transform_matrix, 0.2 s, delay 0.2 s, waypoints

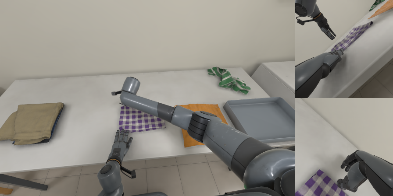R 669 34 880, -3 0 -100, 100 5 -3, 33, tips 16 22 124, 26 71 125, 6 72 125, -15 72 121. L 390 89 770, 27 -1 -96, -96 12 -27, 27, tips 58 -103 74, 33 -143 96, 6 -151 104, -22 -145 97. Base. Head -7 49. Camera 128 -10 1488, 66 -8 -75, -12 -99 0
right matrix: -0.047 0.998 -0.030 0.669 0.999 0.047 -0.001 0.034 0.001 -0.030 -1.000 0.880; gripper: 0.033; thumb: 0.016 0.022 0.124; index: 0.026 0.071 0.125; middle: 0.006 0.072 0.125; ring: -0.015 0.072 0.121
left matrix: -0.122 -0.956 0.266 0.390 -0.992 0.123 -0.012 0.089 -0.021 -0.265 -0.964 0.770; gripper: 0.027; thumb: 0.058 -0.103 0.074; index: 0.033 -0.143 0.096; middle: 0.006 -0.151 0.104; ring: -0.022 -0.145 0.097
base: 0.000 0.000 0.000
head: -0.119 0.849

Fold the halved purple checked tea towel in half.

right matrix: -0.034 0.999 -0.031 0.660 0.999 0.034 -0.003 -0.028 -0.002 -0.032 -1.000 0.889; gripper: 0.037; thumb: 0.016 0.020 0.124; index: 0.026 0.073 0.125; middle: 0.006 0.074 0.125; ring: -0.015 0.073 0.121
left matrix: -0.114 -0.961 0.251 0.390 -0.993 0.115 -0.010 0.091 -0.020 -0.250 -0.968 0.788; gripper: 0.026; thumb: 0.057 -0.104 0.074; index: 0.034 -0.143 0.096; middle: 0.006 -0.152 0.103
head: -0.123 0.849
